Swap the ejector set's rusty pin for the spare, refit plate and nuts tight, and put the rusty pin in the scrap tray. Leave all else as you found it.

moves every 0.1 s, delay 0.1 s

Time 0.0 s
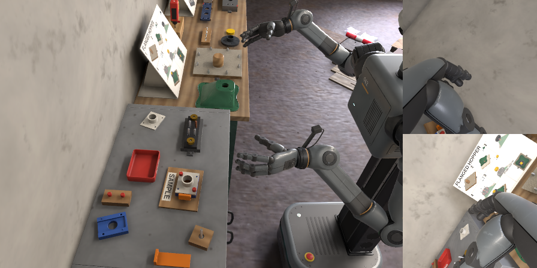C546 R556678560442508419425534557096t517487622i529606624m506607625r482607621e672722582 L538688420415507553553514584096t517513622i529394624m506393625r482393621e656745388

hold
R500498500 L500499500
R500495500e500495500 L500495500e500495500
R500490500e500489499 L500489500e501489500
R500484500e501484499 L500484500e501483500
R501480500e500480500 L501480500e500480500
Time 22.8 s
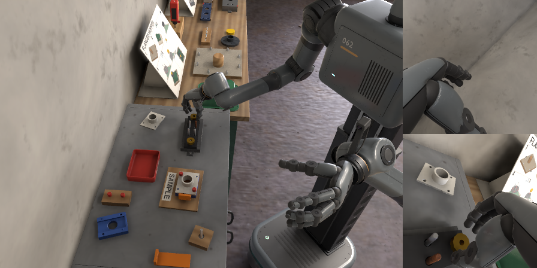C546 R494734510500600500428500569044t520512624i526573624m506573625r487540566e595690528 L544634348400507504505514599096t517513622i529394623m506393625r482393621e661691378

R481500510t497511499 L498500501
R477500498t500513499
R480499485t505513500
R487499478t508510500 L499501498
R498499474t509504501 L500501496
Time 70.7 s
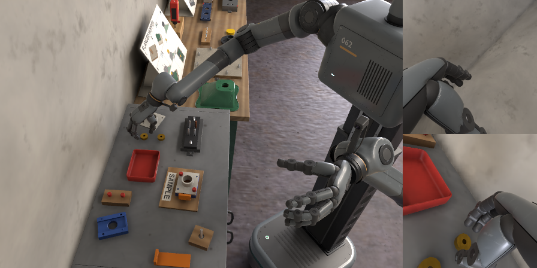C546 R447737484498600500410498457046t517515623i526578625m506579625r487541561e546665535 L543634348400507504505514599096t517513622i529394623m506393625r482393621e661691379

R518466502500506499500r500500504
R534477504500511499500
R544489505500514499500r500500501
R548496505500515499500r500500501
R550500504500515500500
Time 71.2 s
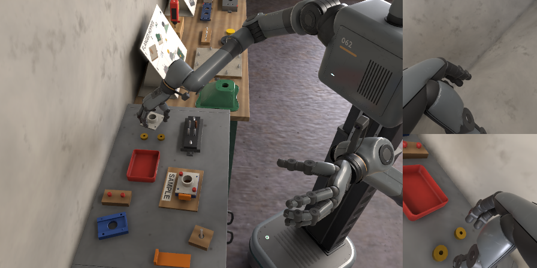C546 R462724486499600500404499472058t517509623i527584625m506584625r487540566e554661547 L543634348400507504505514599096t517513622i529394623m506393625r482393621e661691379

R549501504500516500500
R549501505500516499500
R548503505500515499500
R541512504500512499500e528509504
R530522503500509499500e520509499
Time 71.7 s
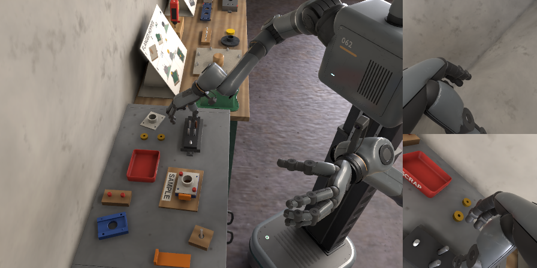C546 R488724488499600500400499500058t517509623i527584625m506584625r487540567e573666554 L543634348400507504505514599096t517513622i529394623m506393625r482393621e661691379

R516525501500505499500
R504521500
R500512500
R500504500
hold
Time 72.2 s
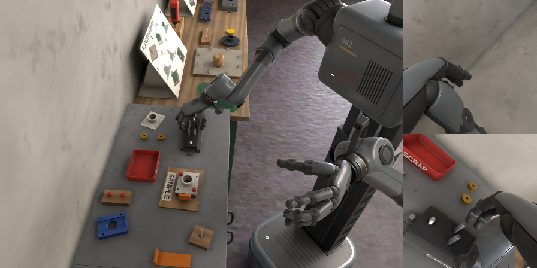C546 R494734488500600500400500506058t517509623i527584625m506584625r487540567e580670553 L543634348400507504505514599096t517513622i529394623m506393625r482393621e661691379

hold
R500500500
R500502500
R500504500
R500505500
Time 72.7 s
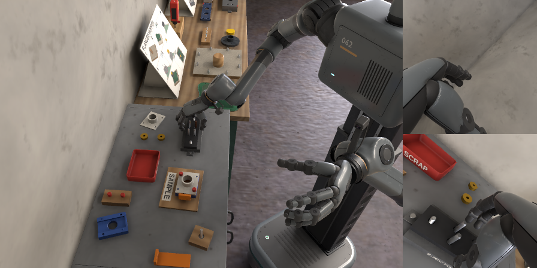C546 R494734488500600500400500506058t517509623i527584625m506584625r487540567e580670553 L543634348400507504505514599096t517513622i529394623m506393625r482393621e661691379

R500505500
R500505500
R500505500
R500505500
R500505500
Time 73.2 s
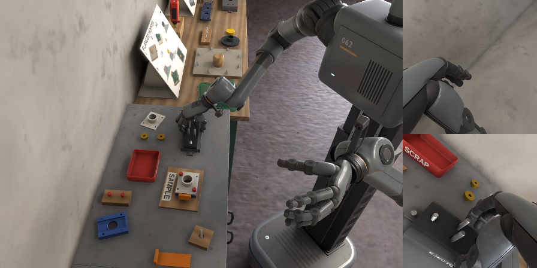C546 R494737488500600500400500506058t517509623i527584625m506584625r487540567e580671552 L543634348400507504505514599096t517513622i529394623m506393625r482393621e661691379

R500504500
R501504500
R501505500
R500505500
R500500500
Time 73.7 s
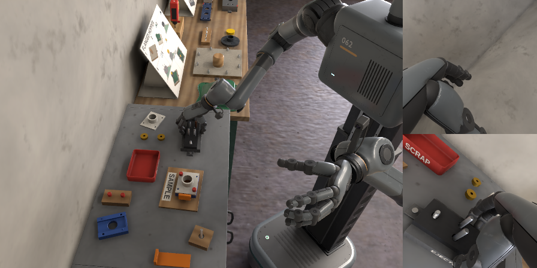C546 R494739489500600500400500506058t517509623i527584625m506584624r487540567e580672551 L543634348400507504505514599096t517513622i529394623m506393625r482393621e661691379

hold
hold
R500500500
hold
hold
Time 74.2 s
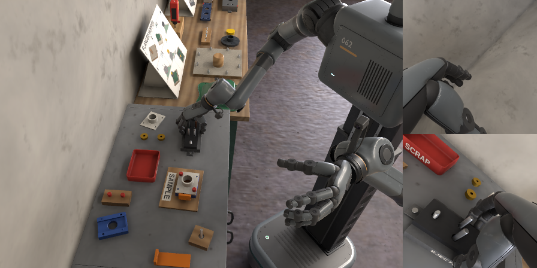C546 R494739489500600500400500506058t517509623i527584625m506584625r487540567e581672551 L543634348400507504505514599096t517513622i529394623m506393625r482393621e661691379

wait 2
Rt500504500i500496500m500497500
Rt500506500i500495500m500495500
Ri500495500m500495500
Rt500505500i500495500m500495500
Rt500504500i500495500m500495500
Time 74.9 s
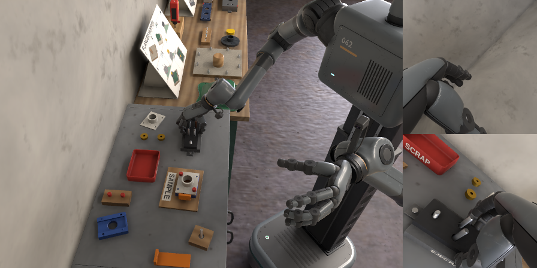C546 R494739489500600500400500506049t517514623i527579625m506580625r487540567e580672551 L543634348400507504505514599096t517513622i529394623m506393625r482393621e661691379

Rt500499500i500499500m500499500
Rt501511499i500495500m500495499r500500499
Rt502522496i499490498m500491497r500500497
Rt502530493i499486497m500487496
Rt502528494r500500497
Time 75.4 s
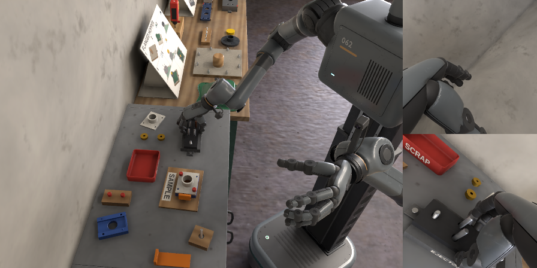C546 R494739489500600500400500506045t517516623i526578625m506578624r487540565e580672551 L543634348400507504505514599096t517513622i529394623m506393625r482393621e661691379

Rt502529493i499484497m500485496r500500497
Rt503529493r500500497
R500498500r500500497
R500494500
R500489500r500501497
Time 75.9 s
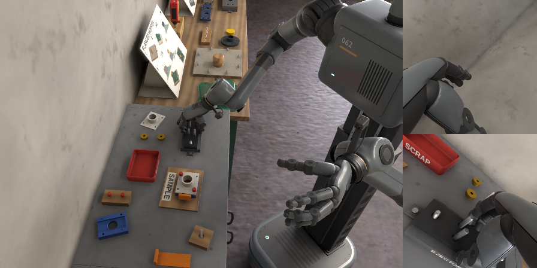C546 R494739488500600500400500506044t516516623i526577624m506577624r487540561e580672551 L543634348400507504505514599096t517513622i529394623m506393625r482393621e661691379

R500485500
R500481500
R500478499i499485498r500501498
R500478500
R500482500
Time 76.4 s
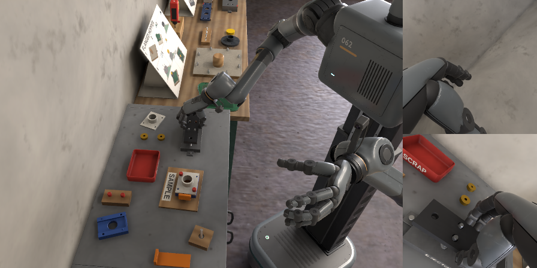C546 R494731488500600500400500506044t516516623i526577624m506577624r487542557e580670553 L543634348400507504505514599096t517513622i529394623m506393625r482393621e661691379

R500485500
R500491500
hold
hold
R501498498
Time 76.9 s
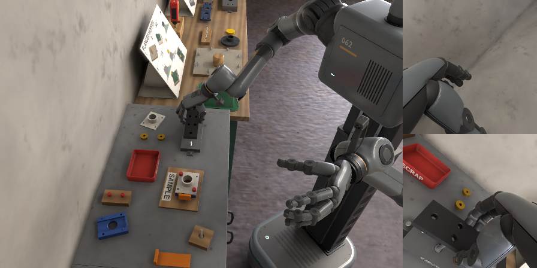C546 R494725489500600500400500506044t516516623i526577625m506577624r486542556e580668555 L543634348400507504505514599096t517513622i529394623m506393625r482393621e661691379

R506497492500501500500
R512495484e498504496
R520496474e499508493
R526498466e500514488
R530499461499500500500e500518484
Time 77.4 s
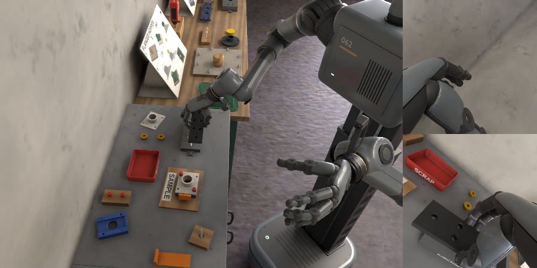C546 R500724480500600500400500507044t516516623i526577625m506577624r486542556e579670553 L543634349400507504505514599096t517513622i529394623m506393625r482393621e661691379

R531499460e500518481
R530500460499500500500e500519478
R529504462499500500500e500518478
R521520473e503514483
R512535485e505509489
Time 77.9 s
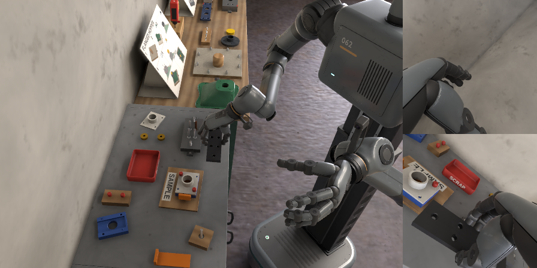C546 R516726459499600498400500507044t516516623i526577625m506577624r486542556e579680542 L543634348400507504505514599096t517513622i529394623m506393625r482393621e661691379

R505538494e505506494
R501533500e504503497
R500524501e502502499
R501515501499500500500
R501506500
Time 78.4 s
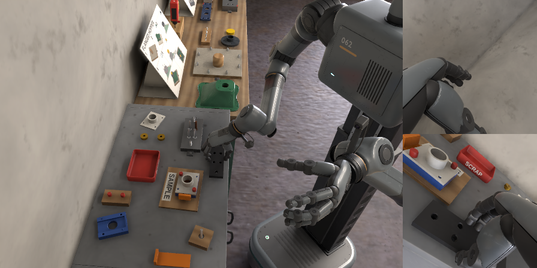C546 R518743457500600498400500508044t516516623i526577625m506577624r486542556e581684538 L543634349400507504505514599096t517513622i529394623m506393625r482393621e661691379

hold
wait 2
R500501501t503523496i499489498m500490498
Rt501508499i500496499m500496499
R500501500t500499500i500501500m500501500
R500500500t500499500i500501500m500501500
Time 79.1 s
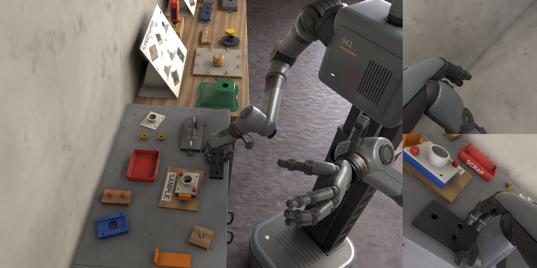C546 R518744457500600497400500507045t516516623i526577625m506577624r486542556e581684538 L543634348400507504505514599096t517513622i529394623m506393625r482393621e661691379

Rt500499500i500502500m500502500
R500498500t500498500i500502500m500502500
R500490500t500494500i500505500m500506500r500499502
R500479500m500506500r500499505
R500467500t500497500m500503500r500498506
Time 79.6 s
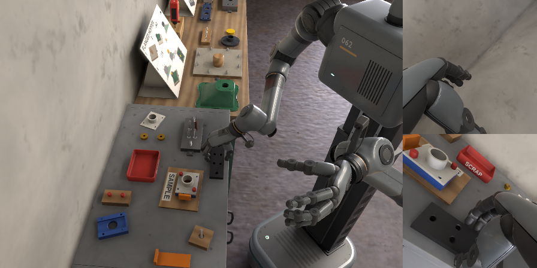C546 R518741457500600498400500508055t516511624i527582625m506582624r487542557e581684538 L543634348400507504505514599096t517513622i529394623m506393625r482393621e661691379

R499460502500502500500r500499506e495497503
R494465509501510500500r500499505e497500498
R488475518501519499500r500500504e501505491
R485487524500525499500e504509487
R485496526501528499500t501501500e504510485
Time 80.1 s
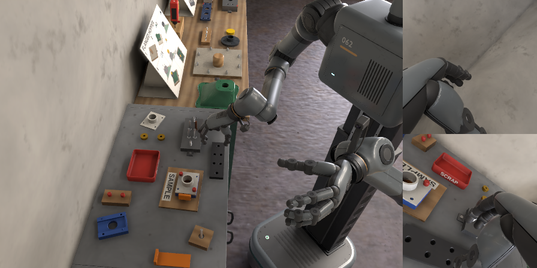C546 R515724462500600498404501527058t516509623i527584625m506584624r487540566e581684538 L543634348400507504505514599096t517513622i529394623m506393625r482393621e661691379

R485500527501529500500e502510483
R484501528501529500500e500510483
R484501528501529500500e498509481
R484500527501529500500
R484500527502528500500
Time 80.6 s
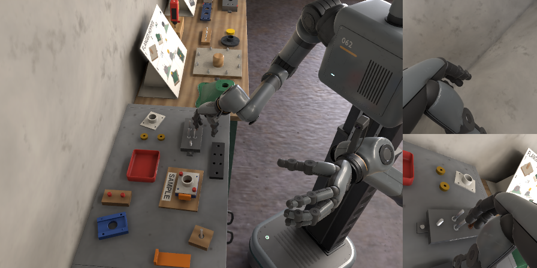C546 R506724477500600498432501573058t517510623i527584625m506584624r487540566e582689529 L543634348400507504505514599096t517513622i529394623m506393625r482393621e661691379

R484500527502528500500
R484500526501527500500e494508475
R486500523501524500500e501511462
R490502517501518500500e504509464
R495504510501512500500e501504478
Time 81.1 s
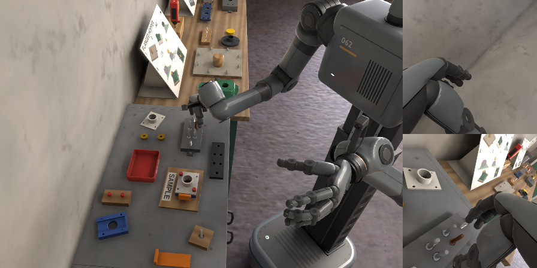C546 R498724491500600499474501597058t517510623i527584625m506584624r487540566e580693515 L543634349400507504505514599096t517513622i529394623m506393625r482393621e661691379

R498503505e500501491
hold
R500500501500500500500
R500500500
Rt500503500i500498500m500497500
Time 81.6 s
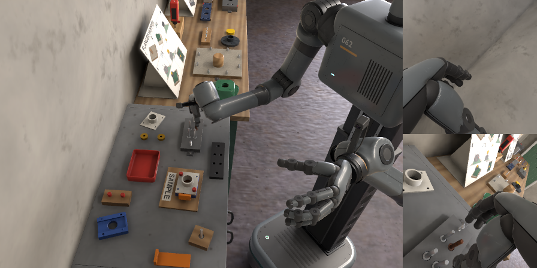C546 R497725493500600500482500598058t517510623i527584625m506584624r487540566e580694508 L543634349400507504505514599096t517513622i529394623m506393625r482393621e661691379

R500501499t500509500i499492500m500492500
R500502500t500512500i499488500m500488500
R501503500t500511500i499488500m500488500
R501503500t500510500i499487500m500488500
R500503500t500509500i499494500m500495500
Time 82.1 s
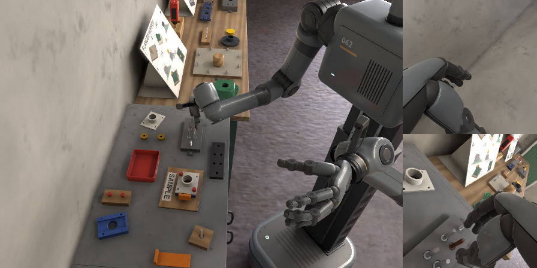C546 R497726493500600500481500598033t517522624i526571625m506571624r487540566e581695508 L543634348400507504505514599096t517513622i529394623m506393625r482393621e661691379

R500503500t500502500i500495500m500495500
R500502500t500503500
R500502500t500502499i500496499
R500503501t501512497i499493498m500495498r500500498
R500503501t500501500i500499500m500499500r500500501
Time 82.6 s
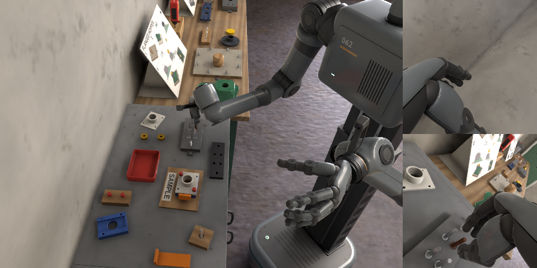C546 R497727493500600500481500598019t517529623i525563624m506564624r487540566e581695508 L543634348400507504505514599096t517513622i529394623m506393625r482393621e661691379

R500505500t500507498i500497499m500496498r500500499
R501508500t499496502i500504501m500502501r500500501
R501509500
R500508500
R500507500
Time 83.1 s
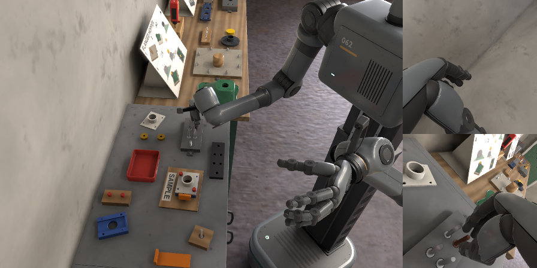C546 R497731493500600500481500598017t517530624i525563625m506564624r487540566e582695508 L543634348400507504505514599096t517513622i529394623m506393625r482393621e661691379

R500505500
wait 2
R500500500
hold
Rt500505500i500497500m500497500
Rt500507500i499495500m500495500
Rt500507500i499494500m500495500
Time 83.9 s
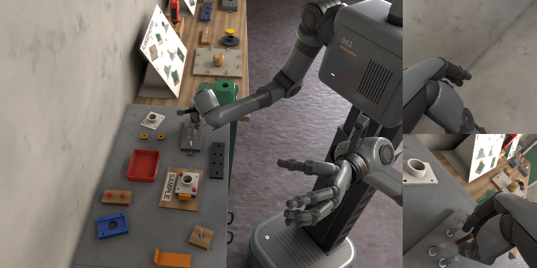C546 R497733493500600500482500598017t516530624i525564625m506563625r487540566e582695508 L543634348400507504505514599096t517513622i529394623m506393625r482393621e661691379

Rt500507500i499494500m500495500
Rt500506500i499494500m500495500
Rt500506500i499494500m500495500
Rt500502499i500495499m500495500
Rt501505498i500497499m500499499
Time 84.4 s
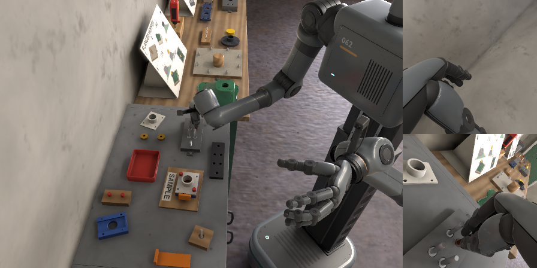C546 R497733493500600500482500598000t516539625i524555625m506556625r487540566e582695508 L543634348400507504505514599096t517513622i529394623m506393625r482393621e661691379

R500499500t501509497i500496498m500498498r500500497
R500494500
R500487500t501509497m500497498r500500497
R500478500r500500497
R499472500e498501492
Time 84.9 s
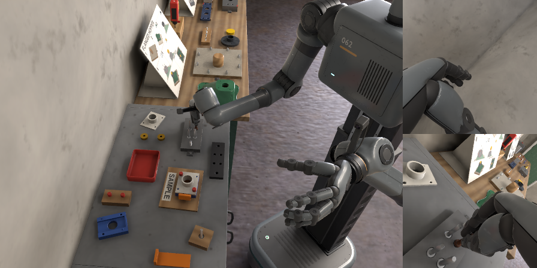C546 R497730493500600500481500598000t516541624i524554625m506556625r487540564e582695508 L543634348400507504505514599096t517513622i529394623m506393625r482393621e661691379

R499472499t501507498r500500497e502503479
R501478499e505503473
R501487499e503501483
Rr500501498e501500494
hold
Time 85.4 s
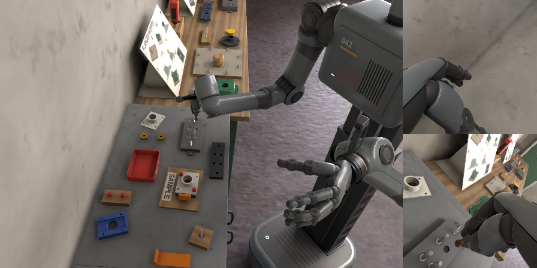C546 R497718493500600500481500598000t517542624i524554625m506556624r487540560e582696500 L543634348400507504505514599096t517513622i529394623m506393625r482393621e661691379

hold
hold
R500500500
R497498496500499502500
R491495490499497504500
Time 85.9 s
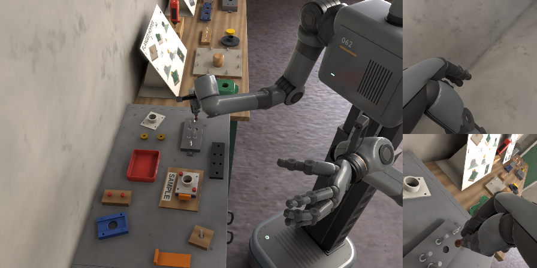C546 R497718493500600500481500598000t517542624i524554625m506556624r487541558e582696499 L543634348400507504505514599096t517513622i529394623m506393625r482393621e661691379

R483494482497495507500
R476494474496493510500
R471496468497492513500
R469499466497491514500
R468501465497491515500e486497505
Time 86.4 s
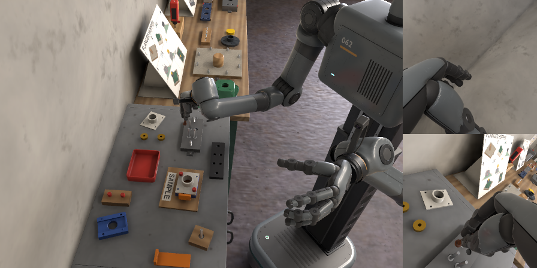C546 R486715482485599495472500596000t517542624i524554625m506556624r487541558e579695496 L543634349400507504505514599096t517513622i529394623m506393625r482393621e661691379

R468502465497491515500e478495517
R468503466497491515500e477494516
R468504467497491515500e481494506
R468504465498491516500
R468504464499491516500
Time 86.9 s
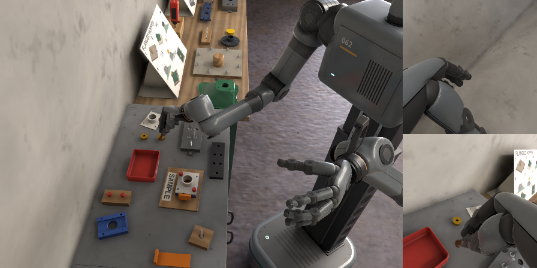C546 R468716463461591486457495590000t517542624i524554625m506556624r487541558e568692500 L543634349400507504505514599096t517513622i529394623m506393625r482393621e661691379

R471509468499492515500e489496488
R477519474499494512500
R485525483499496508500
R493523493
R498517499500499502500
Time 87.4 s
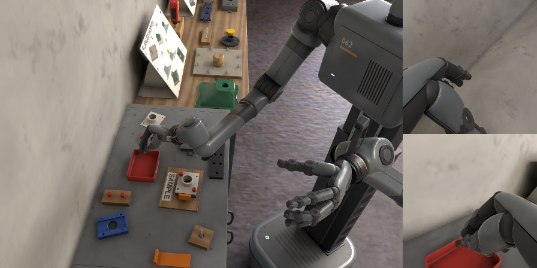C546 R453723447443580480448484584000t517542624i524554625m506556624r487541558e562690494 L543634348400507504505514599096t517513622i529394623m506393625r482393621e661691379

hold
hold
hold
hold
R503509502
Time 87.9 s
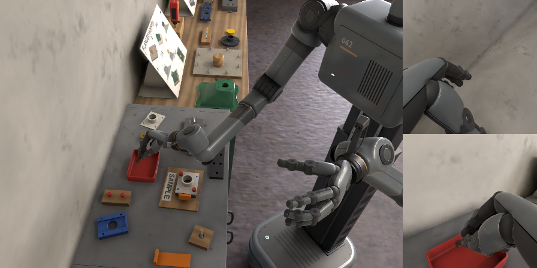C546 R452727447442578479448483584000t517542624i524554625m506556624r487541558e562690494 L543634348400507504505514599096t517513622i529394623m506393625r482393621e661691379

R505518503
R504521502
R501519500
R500511500
hold
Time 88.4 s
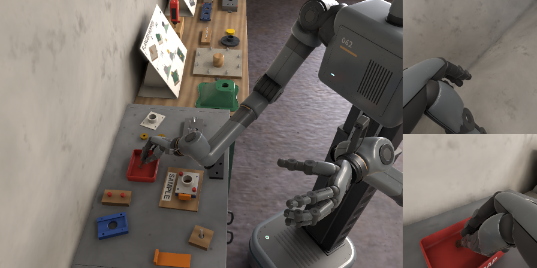C546 R454736448442579479448483584000t517542624i524554625m506556624r487541558e562690493 L543634348400507504505514599096t517513622i529394623m506393625r482393621e661691379

hold
R501500501500500499500
hold
R500500500
Rt500499500i500502500m500499500
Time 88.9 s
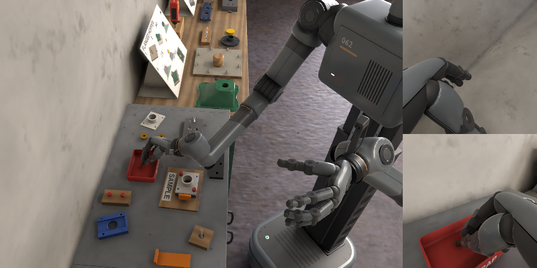C546 R454736448442579479448484584000t517542624i524554625m506556624r487541558e562690493 L543634348400507504505514599096t517513622i529394623m506393625r482393621e661691379

Rm500499500
Rm500499500
Rt500499499i500502500m500500499
hold
hold
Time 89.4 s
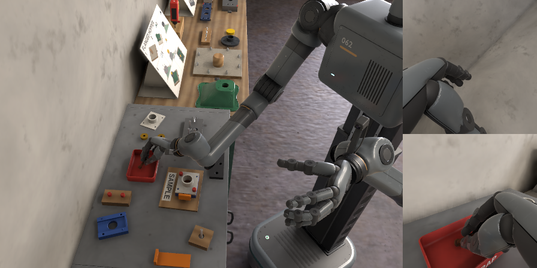C546 R454736448442579479448484584000t517540623i524556625m506557624r487541558e562690493 L543634348400507504505514599096t517513622i529394623m506393625r482393621e661691379

Rt499496500i500502500
Rt498494501
Rt499495501
R500500500t499498501i500502500
Rt500499500
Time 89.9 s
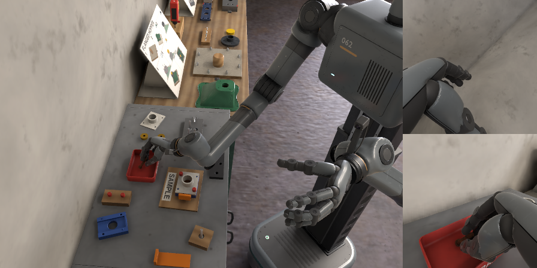C546 R454736448442579479448484584006t515534624i525558625m506557624r487541558e562690493 L543634348400507504505514599096t517513622i529394623m506393625r482393621e661691379

hold
Rt500498500i500502500
hold
Rt500498500
Rt500498500i500502500
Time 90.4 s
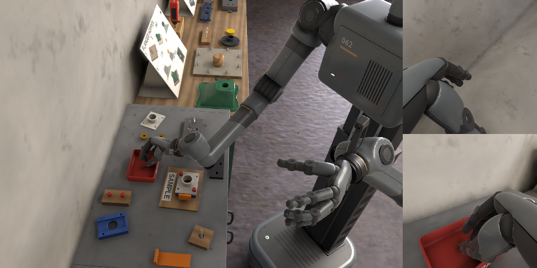C546 R454736448442579479448484584009t515533624i525561624m506557624r487541558e562690493 L543634348400507504505514599096t517513622i529394623m506393625r482393621e661691379

R500499500t502499500i500501500m500506501r500499508
R500492500t502496500i500505500m500510501
R500484500t501496500r500500506
R500476500r500500503
R502471497501499500500m500501500r500500501
R511473484505494498500e500500501
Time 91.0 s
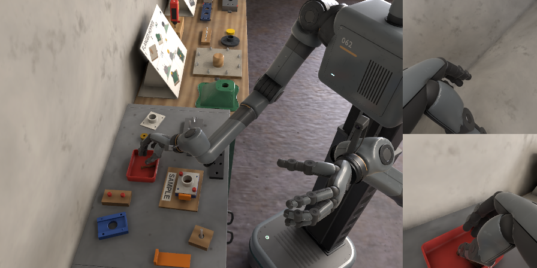C546 R454730448442579479448484584021t517528624i525566624m506566625r487540566e563690494 L543634348400507504505514599096t517513622i529394623m506393625r482393621e661691379

R521479470510489495500e500500497
R526487461513486494500e496498496
R528494458513484494500e493497496
R528498458513483493500e495497493
R528498458512482492500e496497489
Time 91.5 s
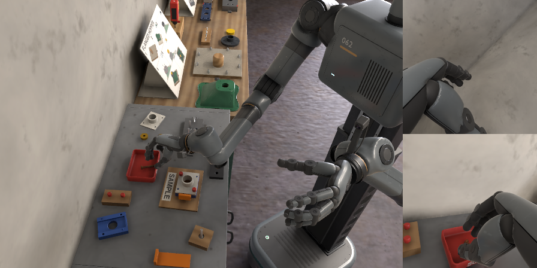C546 R465721432453587483431475568022t517528624i525566625m506566625r487540567e562690493 L543634348400507504505514599096t517513622i529394623m506393625r482393621e661691379

R528498458511482492500e490495490
R529498458510482492500e490494489
R528498458510482491500e492494485
R528498458509481491500e488491485
R529498458508481491500e487490485
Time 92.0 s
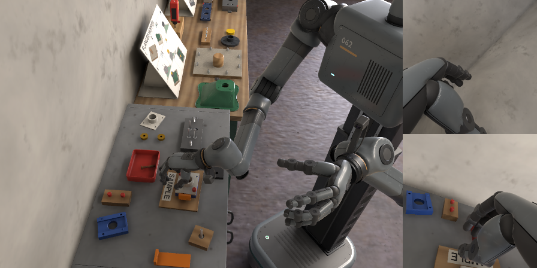C546 R481720409471595490409476535022t517528624i525566625m506566625r487540567e558687486 L543634348400507504505514599096t517513622i529394623m506393625r482393621e661691379

R528498459507481490500e485487484
R529498458506481490500e482484482
R528499459506481490500e482482481
R526503462505482490500e484482480
R523508466503484491500e491485481
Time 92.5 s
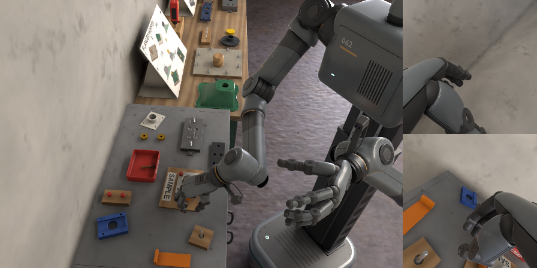C546 R497720386491600497400491497022t517528624i525566625m506566625r487540567e549679477 L543634348400507504505514599096t517513622i529394623m506393625r482393621e661691379

R514514479501490494500
R506516491500496497500
R502511498
hold
R499500501
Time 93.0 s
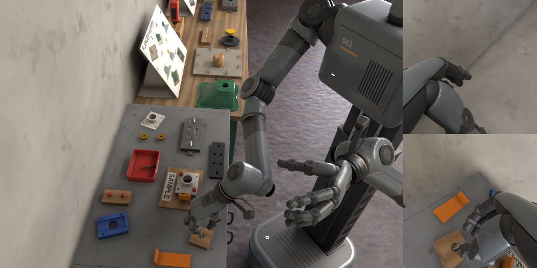C546 R505726376500600500402500481022t517528624i525566625m506566625r487540567e548676471 L543634348400507504505514599096t517513622i529394623m506393625r482393621e661691379

hold
hold
hold
R500507502t500503500m500499500
R500514504t501507499i500498500m500497499r500500498
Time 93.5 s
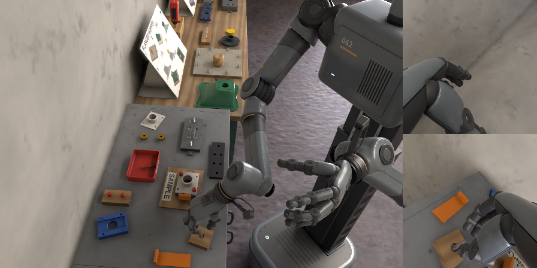C546 R504727377500600500402500481022t517528624i525566625m506566625r487540567e548676471 L543634348400507504505514599096t517513622i529394623m506393625r482393621e661691379

R500517504t500502500i500499500m500499500r500500501
R500515501t500499500i500498500m500499500r500500501
R501510500r500500501
hold
hold
